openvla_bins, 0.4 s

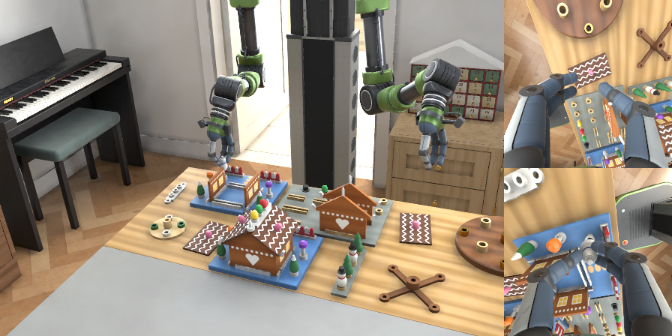R -101 -28 1865, 7 88 48, 55 -43 71, 12, tips 0 -15 144, 12 13 146, -12 16 146. L 488 -16 1529, 11 95 29, -66 29 -70, 30, tips 0 24 145, 12 -23 146, -12 -24 147. Base. Camera 951, -7 -88 -48

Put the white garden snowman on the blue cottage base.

128 131 130 127 131 126 0 128 128 128 128 128 128 128 128 128 128 128 128 128 128 128 61 128 128 128 128 128 128 128 128 128 128 128 128
